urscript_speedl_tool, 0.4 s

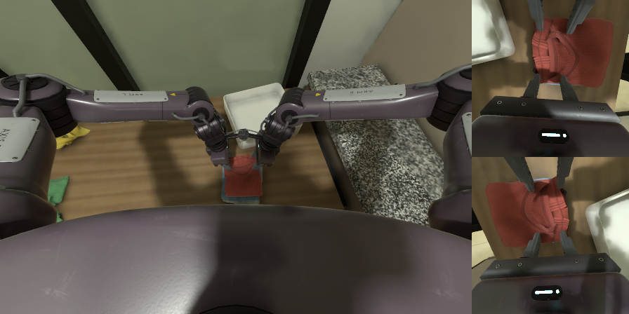R 72 635 289, -23 97 -5, 1 5 100, 40. L -28 636 289, 22 97 -5, -1 -5 -100, 40. Base. Head 0 64. Camera 722, 0 90 43, 100 0 0

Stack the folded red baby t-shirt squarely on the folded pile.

speedl(in_tool([-0.014, 0.001, 0.058, 0.00, 0.00, 0.00]), a=5) # right
rq_move(163) # right
speedl(in_tool([-0.014, 0.002, 0.057, 0.00, 0.00, 0.00]), a=5) # left
rq_move(161) # left
set_base([0.000, 0.000, 0.000])
set_head([0.00, 0.00])
